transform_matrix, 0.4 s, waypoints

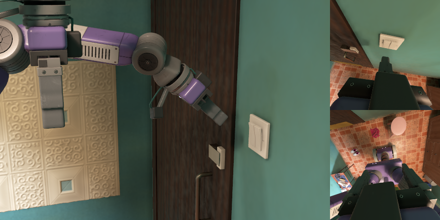R 293 -45 1445, 0 0 -100, 0 -100 0, 94. L 659 183 1342, 73 1 -68, 1 -100 0, 0. Camera 294 -662 1601, 26 93 -25, 96 -27 0
right matrix: 1.000 0.000 0.001 0.293 0.000 -1.000 0.000 -0.045 0.001 0.000 -1.000 1.445; gripper: 0.094
left matrix: 0.683 0.010 0.730 0.659 0.007 -1.000 0.007 0.183 0.730 0.000 -0.683 1.342; gripper: 0.000

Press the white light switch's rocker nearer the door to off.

right matrix: 1.000 0.000 0.000 0.294 0.000 -1.000 0.000 -0.045 0.000 0.000 -1.000 1.445
left matrix: 0.684 0.011 0.729 0.713 0.007 -1.000 0.008 0.186 0.729 0.000 -0.684 1.312
